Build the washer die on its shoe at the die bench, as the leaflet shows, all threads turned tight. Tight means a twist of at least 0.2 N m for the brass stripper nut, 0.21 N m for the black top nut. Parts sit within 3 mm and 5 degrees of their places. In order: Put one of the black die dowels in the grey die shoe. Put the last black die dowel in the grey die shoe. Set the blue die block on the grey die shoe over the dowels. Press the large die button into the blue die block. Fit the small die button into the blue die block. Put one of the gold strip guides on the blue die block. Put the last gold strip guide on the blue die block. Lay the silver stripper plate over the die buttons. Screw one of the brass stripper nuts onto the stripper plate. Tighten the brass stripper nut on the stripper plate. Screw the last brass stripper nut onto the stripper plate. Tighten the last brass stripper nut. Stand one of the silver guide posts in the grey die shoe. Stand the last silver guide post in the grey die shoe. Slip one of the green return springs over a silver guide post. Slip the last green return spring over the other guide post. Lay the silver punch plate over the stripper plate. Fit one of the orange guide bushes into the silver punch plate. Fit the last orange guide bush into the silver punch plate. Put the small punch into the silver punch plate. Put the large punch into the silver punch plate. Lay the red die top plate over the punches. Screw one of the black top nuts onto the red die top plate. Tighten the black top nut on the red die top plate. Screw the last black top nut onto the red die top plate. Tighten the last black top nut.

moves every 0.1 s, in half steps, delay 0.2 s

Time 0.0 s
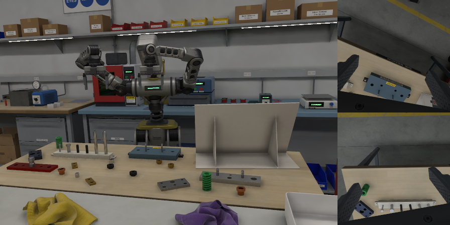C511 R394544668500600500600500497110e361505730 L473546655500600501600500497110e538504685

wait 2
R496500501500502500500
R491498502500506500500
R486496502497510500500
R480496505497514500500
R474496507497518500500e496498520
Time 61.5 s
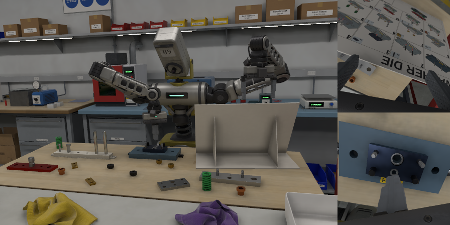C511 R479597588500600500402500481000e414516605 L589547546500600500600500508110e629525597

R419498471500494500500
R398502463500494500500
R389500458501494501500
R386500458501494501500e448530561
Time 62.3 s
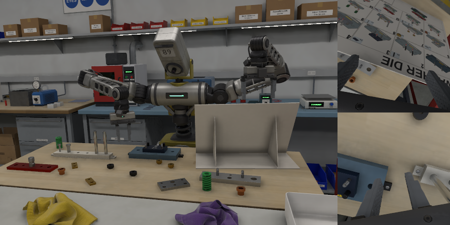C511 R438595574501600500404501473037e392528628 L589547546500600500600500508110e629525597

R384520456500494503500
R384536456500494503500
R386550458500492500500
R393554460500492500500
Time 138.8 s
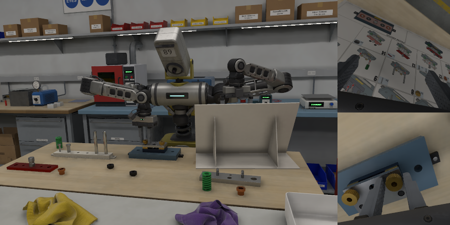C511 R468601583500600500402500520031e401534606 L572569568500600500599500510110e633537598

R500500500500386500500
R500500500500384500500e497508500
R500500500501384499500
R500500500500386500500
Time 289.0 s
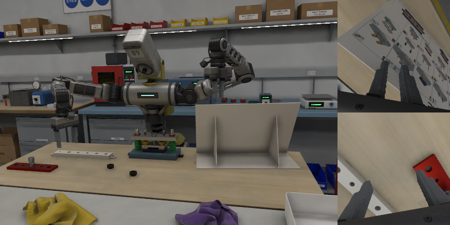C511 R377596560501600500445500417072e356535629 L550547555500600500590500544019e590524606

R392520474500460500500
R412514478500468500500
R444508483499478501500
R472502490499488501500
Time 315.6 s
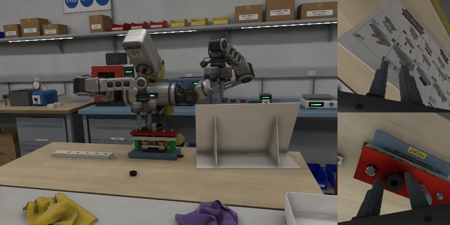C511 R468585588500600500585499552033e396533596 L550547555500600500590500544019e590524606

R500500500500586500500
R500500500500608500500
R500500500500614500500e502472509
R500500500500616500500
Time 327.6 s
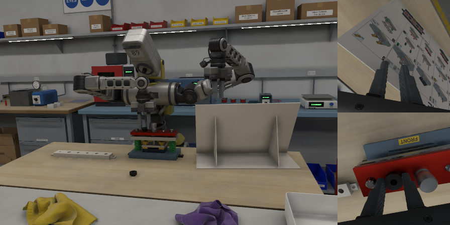C511 R468585587500600500598500480028e396529597 L550547555500600500590500544019e590524606

R500500500500526500500
R500500500500554500500
R500500500500574500500
R500500500500588500500
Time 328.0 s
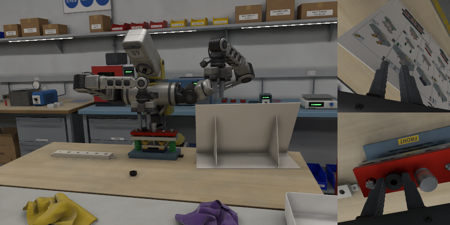C511 R468585587500600500594500467028e396528597 L550547555500600500590500544019e590524606

R500500500500596500500
R500500500500598500500e504472510
R500500500500598500500
R500500500500598500500
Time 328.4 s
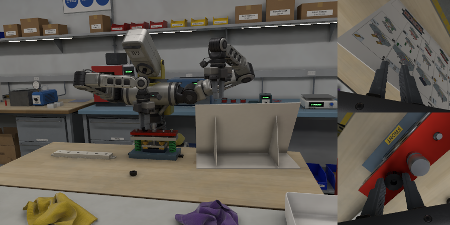C511 R468585587500600500553500415028e397523599 L550547555500600500590500544019e590524606

R500500500500598500500
R500500500500596500500e506470513
R500500500500596500500
R500500500500596500500
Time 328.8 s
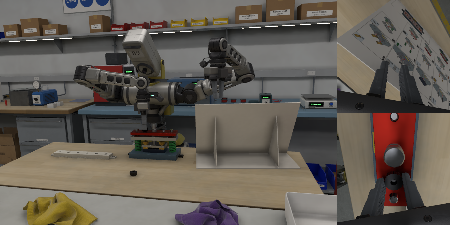C511 R468585587500600500482500402028e398517601 L550547555500600500590500544019e590524606

R500500500500590500500
R500500500500578500500
R500500500500554500500
R500500500500532500500
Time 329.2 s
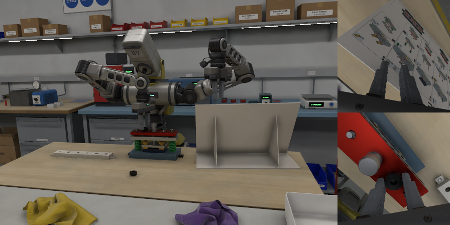C511 R468585587500600500423500436028e399512604 L550547555500600500590500544019e590524606

R500500500500522500500
R500500500500520500500
R500500500500520500500
R500500500500524500500e507486507
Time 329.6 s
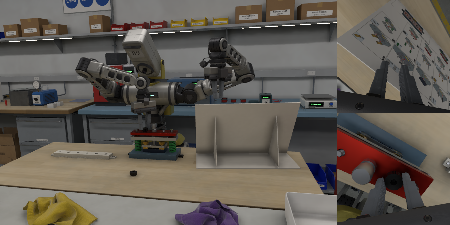C511 R468585587500600500410500457028e400511605 L550547555500600500590500544019e590524606

R500500500500538500500
R500500500500550500500
R500500500500542500500
R501500501500528500500
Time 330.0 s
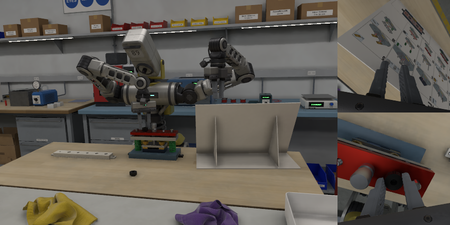C511 R468585587500600500402500479028e402508606 L550547555500600500590500544019e590524606

R500500500500494500500
hold
hold
hold
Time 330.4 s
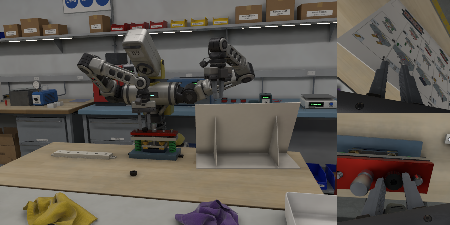C511 R468585587500600500401500489028e402507606 L550547555500600500590500544019e590524606

hold
R500500500500512500500
R500500500500526500500
R500500500500532500500
R500500500500532500500
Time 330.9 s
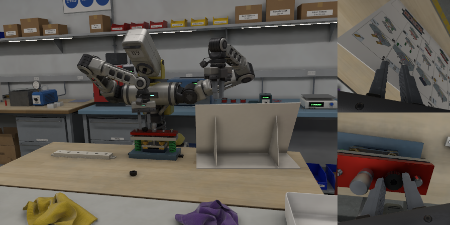C511 R468585587500600500400500494028e402507607 L550547555500600500590500544019e590524606

R500500500500526500500
R500500500500518500500
R500500500500512500500
R500500500500512500500
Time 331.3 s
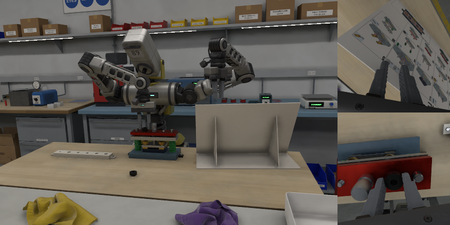C511 R468585587500600500401500514028e403505608 L550547555500600500590500544019e590524606

R500500500500512500500
R500500500500500500500
hold
hold
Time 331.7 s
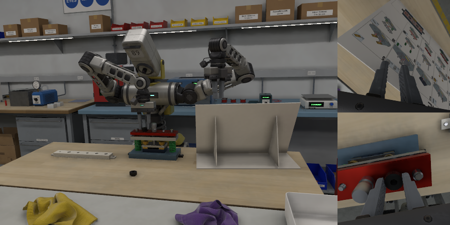C511 R468585587500600500402500520028e403505608 L550547555500600500590500544019e590524606

hold
hold
R500500500500518500500
R500500500500536500500
R500500500500530500500
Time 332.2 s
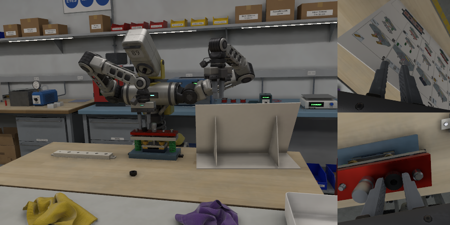C511 R468585587500600500403500524028e403504608 L550547555500600500590500544019e590524606

R500500500500514500510
R500500500500506500507
R500500500500502500500
hold
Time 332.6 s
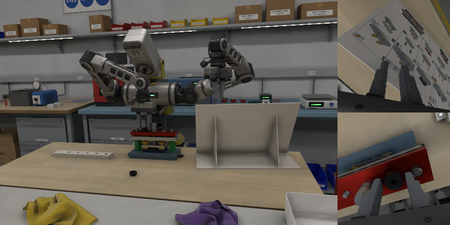C511 R467585587500600500407500537035e404503609 L550547555500600500590500544019e590524606

R500498500
R500488500
R500476500
R500458500
R500446500
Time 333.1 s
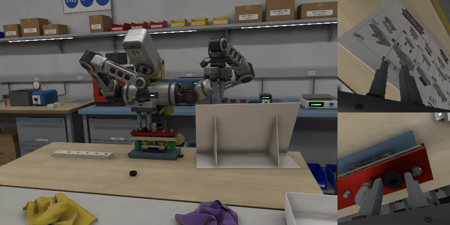C511 R468583587500600500407500537035e404502610 L550547555500600500590500544019e590524606

R500452500500498500500
R500468494500494500500
R497488479500478500500
R495506459500460500508
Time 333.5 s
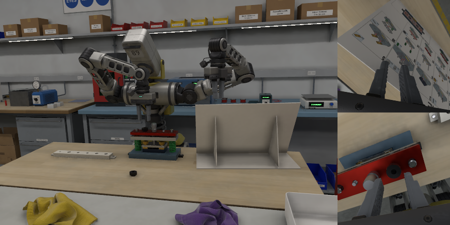C511 R468573587500600500407500536035e402500613 L550547555500600500590500544019e590524606

R493524439501438501500
R491536425500422500500
R492548418500414500500
R491556416500410500500
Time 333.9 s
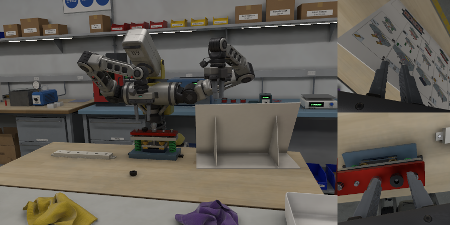C511 R466576577500600500400500500043e401510605 L550547555500600500590500544019e590524606

R491560416500410500500e514566462
R491560416497412500500e520560468
R491560416497412500500e527562470
R490562415499410499500
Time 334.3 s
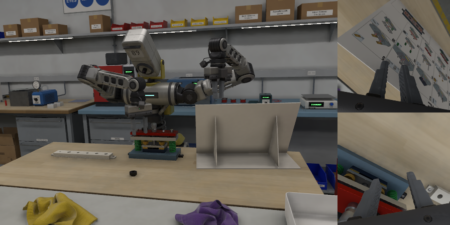C511 R464588558500600501422501438043e404524596 L550547555500600500590500544019e590524606

R490560415499410499500
R491558416497412500500
R492550420497416500500
R495540429497424500500
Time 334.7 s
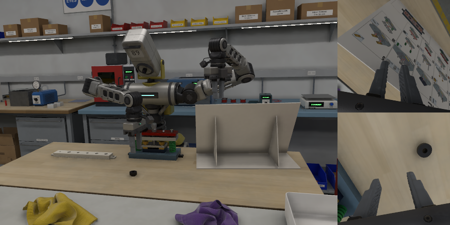C511 R461601540500600501478501403043e413539591 L550547555500600500590500544019e590524606

R497524449497446500500
R498512472499470501500
R498504486499488501500
R500502494
